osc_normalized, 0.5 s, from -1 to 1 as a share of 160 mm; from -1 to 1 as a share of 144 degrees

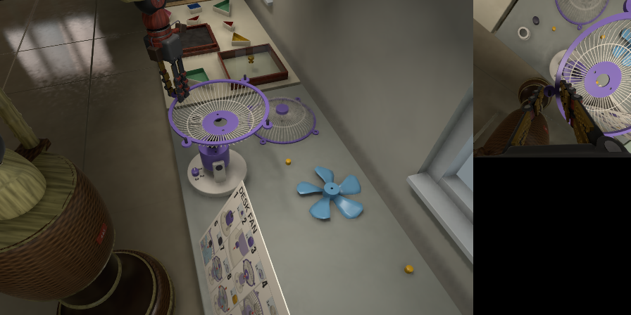R 414 347 1103, 5 -2 -100, 90 -43 6, 37. Base. Camera 695 -426 1684, -9 66 -75, 99 9 -5

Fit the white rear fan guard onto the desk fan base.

[-0.170, 0.101, -0.423, 0.000, 0.000, 0.000, 0.64, 0.000, 0.000, 0.000]
